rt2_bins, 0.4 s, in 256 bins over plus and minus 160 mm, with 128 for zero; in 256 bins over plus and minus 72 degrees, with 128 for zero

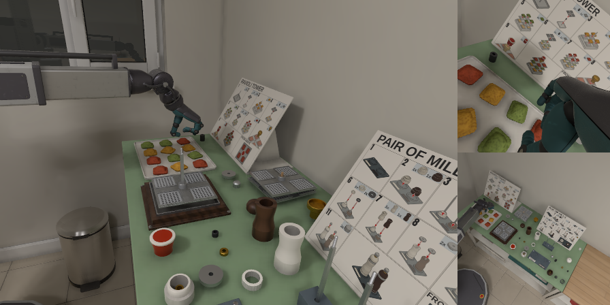R 699 400 96, -11 5 -99, 90 43 -8, 25, tips 16 18 107, 16 79 105, 6 36 87, -9 31 78, -18 32 70. Base. Camera 791 -561 452, 6 92 -40, 100 -5 4

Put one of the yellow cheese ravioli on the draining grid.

0 126 193 96 119 126 132 184 128 128 128 128 128 128 128 128 128 128 128 128 128 128 128 128 128 128
